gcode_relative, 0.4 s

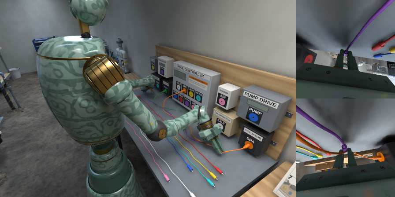R 506 -394 36, 6 -71 -70, 100 8 0, 13. L 500 445 32, 5 71 -71, -100 9 2, 12. Base. Camera -39 -735 655, 38 79 -48, 89 -46 -6

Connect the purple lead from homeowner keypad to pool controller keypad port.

T1 G91 G1 X-6.0 Y62.2 Z41.6 A0.4 B-0.9 C15.2 S0.2
T2 G91 G1 X-4.0 Y-19.3 Z53.3 A-0.3 B0.1 C-15.3 S0.0
